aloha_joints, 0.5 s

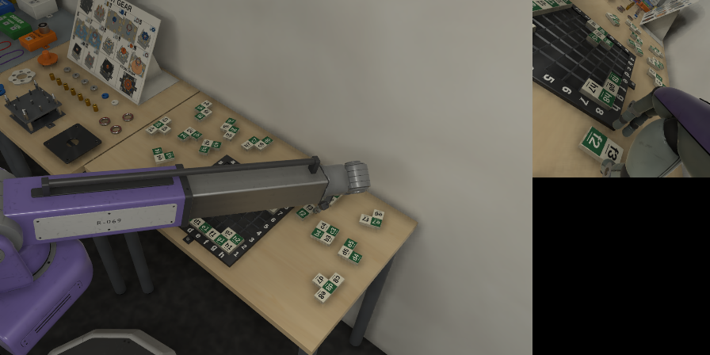R joints 41 78 295 35 -94 -116, 646 -378 841, 1 3 -100, 30 95 3, 39, tips 15 21 122, 24 74 123, 6 74 123, -9 31 78, -18 32 70. Torso joints 702. Base. Camera -172 -684 1907, 59 32 -74, 50 -87 2
[0.712, 1.358, 0.295, 0.619, -1.646, -2.023, 0.42, 0.015, 0.021, 0.122, 0.024, 0.074, 0.123, 0.006, 0.074, 0.123, -0.009, 0.031, 0.078, -0.018, 0.032, 0.070, 0.702, 0.000, 0.000, 0.000]

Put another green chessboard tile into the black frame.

[0.708, 1.334, 0.303, 0.616, -1.630, -2.041, 0.41, 0.015, 0.021, 0.122, 0.024, 0.074, 0.123, 0.006, 0.075, 0.123, -0.009, 0.031, 0.078, -0.018, 0.032, 0.070, 0.702, 0.000, 0.000, 0.000]
